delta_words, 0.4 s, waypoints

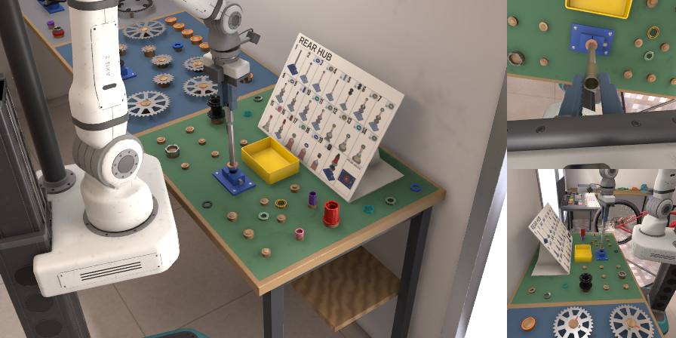R -85 781 1274, 0 100 0, 73 0 -68, 19. Camera 1023, -2 61 79, 100 3 0

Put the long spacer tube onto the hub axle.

R down 83 close 5
